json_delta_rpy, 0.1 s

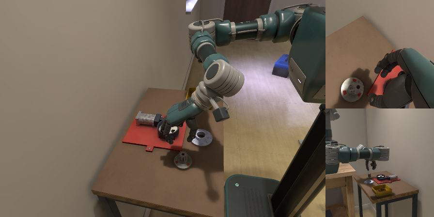R 432 209 96, 0 -2 -100, 99 15 0, 40, tips 15 20 124, 24 74 125, 6 74 126, -10 40 66, -21 40 59. Base. Camera 372 604 521, 21 -76 -61, -97 -22 -6

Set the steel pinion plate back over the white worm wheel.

{"arm": {"position": {"x": -2.5, "y": 3.9, "z": -6.8}, "rotation": {"roll": 0.2, "pitch": 0.1, "yaw": -0.2}, "grip": 0.42}}
